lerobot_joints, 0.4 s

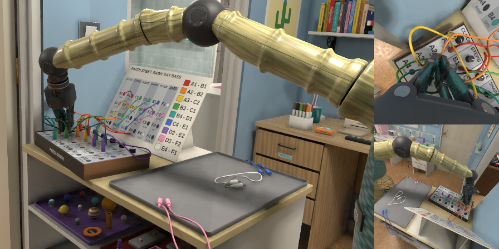R joints 113 14 8 45 -39 -64 85, 1024 -484 899, 7 -40 -92, -98 -18 0, 6. Torso joints 535. Base. Camera 329 594 1217, 25 -94 -23, -96 -27 8
{"j1.pos": 113.4, "j2.pos": 14.1, "j3.pos": 7.7, "j4.pos": 44.9, "j5.pos": -39.0, "j6.pos": -64.5, "j7.pos": 84.7, "grip.pos": 5, "t1.pos": 535.4, "forward.pos": 0.0, "left.pos": 0.0, "turn_left.pos": 0.0}

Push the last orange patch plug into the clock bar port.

{"j1.pos": 113.3, "j2.pos": 14.2, "j3.pos": 7.8, "j4.pos": 44.7, "j5.pos": -38.9, "j6.pos": -64.5, "j7.pos": 84.5, "grip.pos": 19, "t1.pos": 535.5, "forward.pos": 0.0, "left.pos": 0.0, "turn_left.pos": 0.0}
